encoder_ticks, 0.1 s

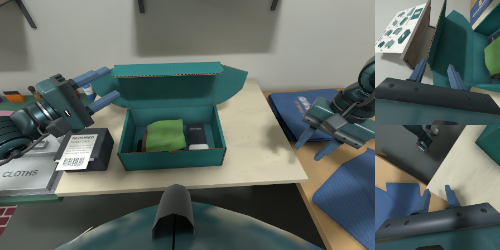R joints 96 81 -100 123 -83 83 -96, 344 -315 126, -4 14 -99, 68 73 8, 37. L joints 18 69 -32 128 -137 2 -63, 467 157 248, 69 -72 3, -3 -6 -100, 53. Torso joints 430. Base. Head -3 48. Camera 108 -4 497, 67 -4 -74, -5 -100 0
3144,2966,913,3450,1100,2992,958,37,2257,2828,1683,3507,488,2070,1336,53,430,0,0,2048,2013,2594

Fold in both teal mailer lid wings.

3147,2961,929,3403,1170,2983,957,37,2186,2861,1766,3536,541,2111,1397,36,430,0,0,2048,2013,2594
